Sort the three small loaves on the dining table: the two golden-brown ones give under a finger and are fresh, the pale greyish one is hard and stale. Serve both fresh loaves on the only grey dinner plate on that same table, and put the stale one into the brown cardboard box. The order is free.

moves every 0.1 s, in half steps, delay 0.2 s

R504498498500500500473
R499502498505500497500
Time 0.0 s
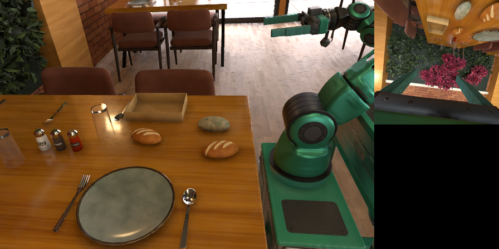C535 R566570492400507505495502400128e664532406

R492512497516498492500
R486520494528496485500
R481528490537494480500
R476534488544492477500
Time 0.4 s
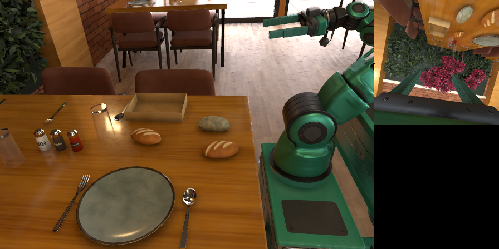C535 R564573491401513505497514401101e661528406

R471538488550490474500e410428509
R471540488551486473500e397426511
R471540488550484471500e395432510
R471540488550482471500e389436509
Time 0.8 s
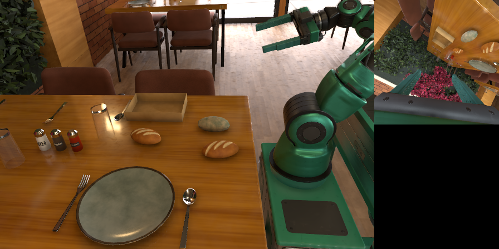C535 R558581488404529505510547413101e646517405

R472540485549478472500e382440512
R472540485546476471500
R473540487546474471500e375452512
R473540487544470472500e407468499
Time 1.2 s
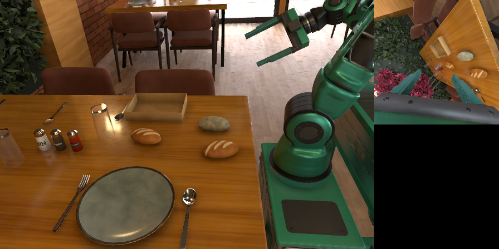C535 R551590485412547505535571439101e624505404

R473538487544468472500e431480489
R473538487544468472500e445486482
R474540489541466471500e466492479
R476540488540464472500
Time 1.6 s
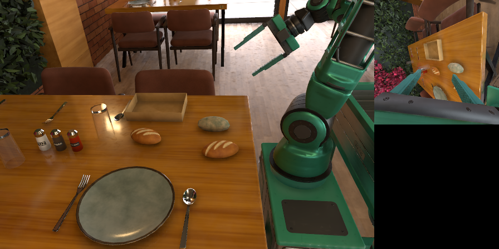C535 R544599482423563504561576476101e611501400

R475538486538462473500
R476536488535460472500
R476538488534458471500
R476538488532458472500
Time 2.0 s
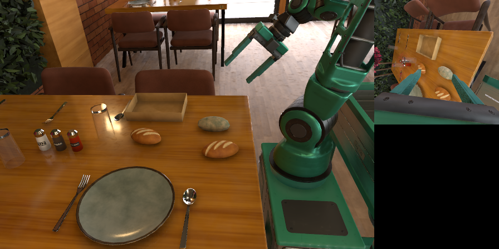C535 R538608479436577503576563517101e610501396

R475536486531456472500
R475536486527454474500
R477536487524452474500
R477536487522452473500
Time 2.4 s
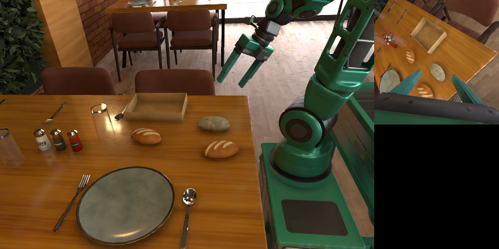C535 R532617477452588503574539555101e607500397

R476534488520452474500
R476536488517448473500
R476536488516448474500
R477532487512452476500
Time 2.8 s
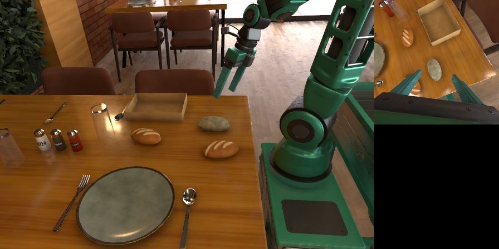C535 R526625474470595502553515584101e599498403

R482526487509458479500
R486520491507466483500
R488516495504472486500
R494510497503484492500
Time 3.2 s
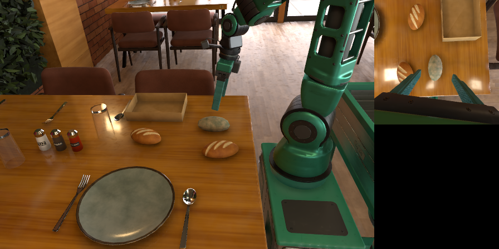C535 R521632471485599502524501597101e590497409

R499504498501494497500
R504498500
hold
hold
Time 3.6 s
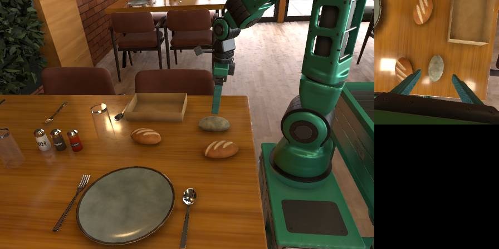C535 R520633471488599502516500599101e587497411

hold
hold
R504496500
hold
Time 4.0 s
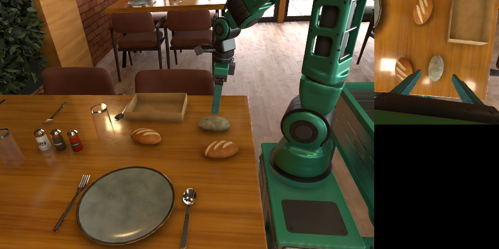C535 R520633471488599502517500599101e587497411

hold
R503502501
R499520498
R496540497
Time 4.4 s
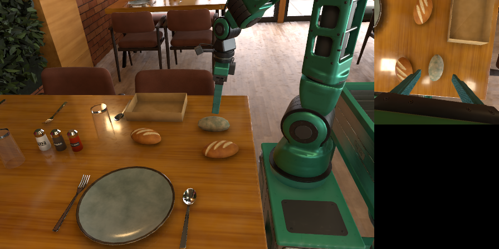C535 R521634471488599502517500599101e587497411

R493562499
R491572500
R492570497
R496554500
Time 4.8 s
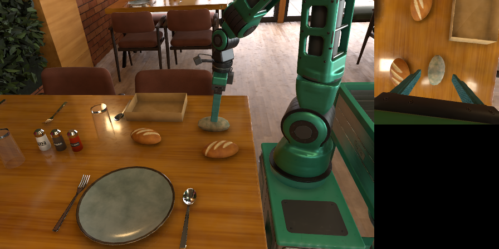C535 R519646470489599502517500599101e575498418

R496538502
R498524501
R500512500
hold
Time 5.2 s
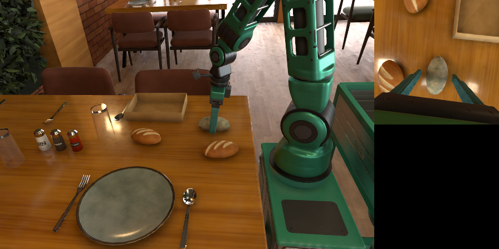C535 R518656470488599502517500599101e565499424

hold
hold
R503498501498500501460
R503498501498500501460
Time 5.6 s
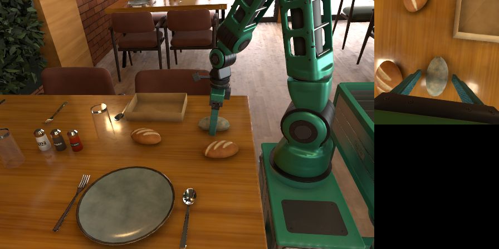C535 R517656470488599502517500599101e564500424

R503498501500500500460
R503498501500500500462
hold
hold
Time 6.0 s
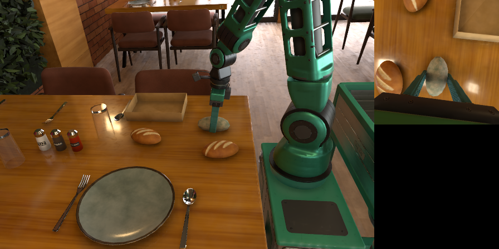C535 R517656470488599502517500599061e564500424

hold
hold
hold
hold
